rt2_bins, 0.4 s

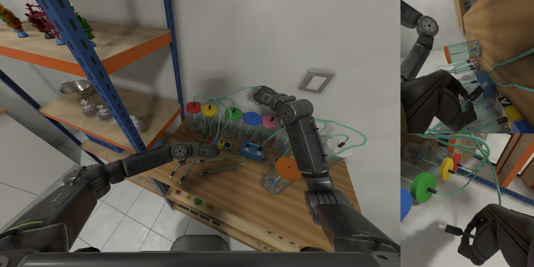R 656 -279 333, 87 -37 -34, 42 90 8, 0, tips 15 30 90, 16 44 92, 6 38 53, -8 36 47, -18 35 43. L 511 -73 124, 71 -48 -52, 50 86 -12, 0, tips 15 -30 90, 16 -44 92, 6 -38 53, -9 -37 47, -19 -36 42. Base. Head 0 49. Camera 133 -1 671, 66 0 -75, 0 -100 0

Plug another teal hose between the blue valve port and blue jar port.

0 138 124 124 135 129 121 253 128 128 128 128 128 128 128 128 128 128 128 128 128 128 128 157 122 126 133 74 147 254 129 127 127 129 128 127 128 128 128 128 128 128 128 128 128 128 128 128 128 128
